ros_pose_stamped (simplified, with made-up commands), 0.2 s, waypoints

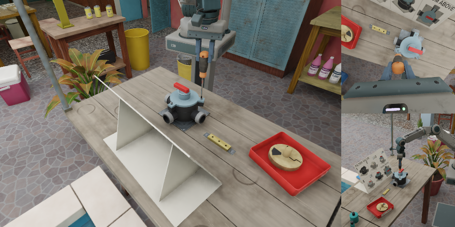R 590 336 270, 0 1 -100, 19 -98 -1, 30. Camera 1201 613 581, -63 -44 -65, -55 83 -3
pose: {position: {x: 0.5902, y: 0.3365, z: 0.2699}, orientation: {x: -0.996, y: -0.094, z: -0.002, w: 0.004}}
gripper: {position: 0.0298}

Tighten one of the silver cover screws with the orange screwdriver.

pose: {position: {x: 0.5897, y: 0.3355, z: 0.2628}, orientation: {x: -0.982, y: 0.188, z: 0.004, w: -0.003}}
gripper: {position: 0.0201}
